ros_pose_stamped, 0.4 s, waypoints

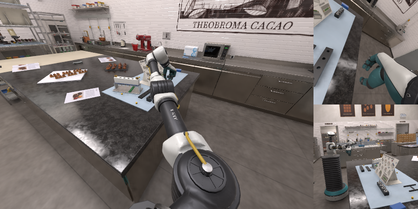R 380 -788 250, 1 0 -100, -30 -95 0, 28, tips 15 25 124, 23 69 125, 7 68 125, -10 40 67, -22 39 60. Base. Head -58 34. Camera 55 -83 563, 41 -70 -58, -85 -53 3
pose: {position: {x: 0.3802, y: -0.7882, z: 0.2497}, orientation: {x: 0.988, y: -0.152, z: 0.003, w: 0.001}}
gripper: {position: 0.0281}
thumb: {thumb_x: 0.0146, thumb_y: 0.0251, thumb_z: 0.1244}
index: {index_x: 0.0233, index_y: 0.0685, index_z: 0.1251}
middle: {middle_x: 0.0066, middle_y: 0.0680, middle_z: 0.1255}
ring: {ring_x: -0.0099, ring_y: 0.0402, ring_z: 0.0666}
little: {little_x: -0.0217, little_y: 0.0389, little_z: 0.0599}
base: {forward: 0.0000, left: 0.0000, turn_left: 0.000}
head: {pan: -1.016, tilt: 0.599}

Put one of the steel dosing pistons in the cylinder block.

pose: {position: {x: 0.3809, y: -0.7871, z: 0.2501}, orientation: {x: 0.989, y: -0.146, z: 0.003, w: 0.000}}
gripper: {position: 0.0284}
thumb: {thumb_x: 0.0148, thumb_y: 0.0252, thumb_z: 0.1241}
index: {index_x: 0.0238, index_y: 0.0686, index_z: 0.1252}
middle: {middle_x: 0.0066, middle_y: 0.0684, middle_z: 0.1253}
ring: {ring_x: -0.0099, ring_y: 0.0403, ring_z: 0.0669}
little: {little_x: -0.0213, little_y: 0.0389, little_z: 0.0595}
base: {forward: -0.0370, left: -0.0406, turn_left: 0.023}
head: {pan: -1.007, tilt: 0.598}
